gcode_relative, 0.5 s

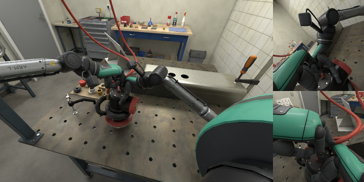R 474 -193 198, 11 64 -76, 97 -22 -5, 77, tips 9 4 124, 21 95 125, 2 98 126, -14 97 121, -27 88 110. L 462 -204 252, 5 -29 -96, -12 95 -29, 0, tips 21 -44 80, 18 -48 124, 5 -46 78, -10 -40 66, -22 -38 60. Base. Head -32 38. Camera 92 -47 563, 64 -42 -64, -53 -85 2

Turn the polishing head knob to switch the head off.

T1 G91 G1 X0.0 Y0.0 Z0.0 A0.0 B0.0 C0.0 S62.5
T2 G91 G1 X2.8 Y5.5 Z0.5
T2 M100 (middle) 0.2 2.2 -3.4
